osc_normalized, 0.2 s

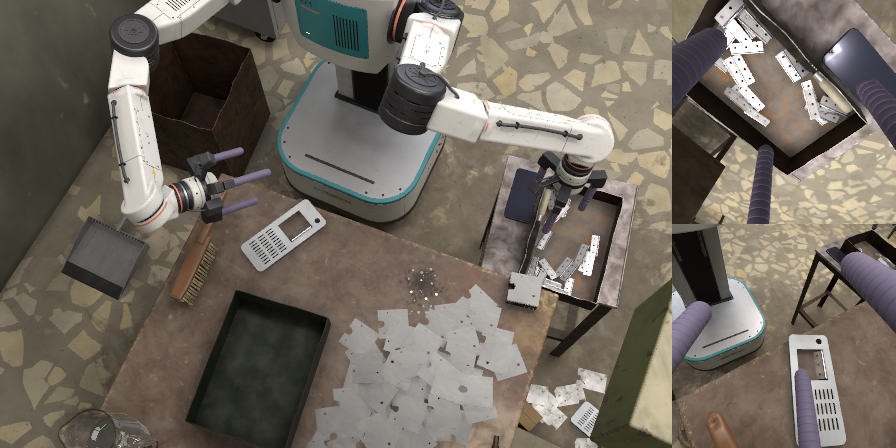R 563 20 950, -76 50 -41, 2 65 76, 116. L 297 643 802, 24 -1 -97, -48 -87 -11, 116. Camera 1058 568 2361, -31 -22 -93, -44 90 -7

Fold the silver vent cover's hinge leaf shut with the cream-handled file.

[0.060, 0.062, -0.090, 0.056, -0.160, 0.143, -1.00, -0.146, 0.069, -0.101, -0.001, 0.176, -0.038, -1.00]
